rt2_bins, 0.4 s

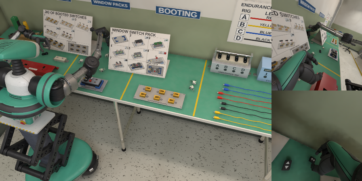R 787 -214 42, 0 -1 -100, 99 -16 0, 20, tips 15 22 124, 15 71 126, 7 44 74, -10 40 66, -21 39 59. L 483 155 144, -58 -58 -57, -70 71 -1, 17, tips 15 -24 124, 15 -69 125, 6 -43 74, -10 -40 66, -21 -39 60. Base. Camera -648 -1036 1338, 60 27 -75, 35 -93 -6

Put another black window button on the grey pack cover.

0 128 128 125 127 128 128 201 128 128 128 128 128 128 128 128 128 128 128 128 128 128 128 128 128 128 128 128 128 210 128 128 128 128 128 128 128 128 128 128 128 128 128 128 128 128 128 128
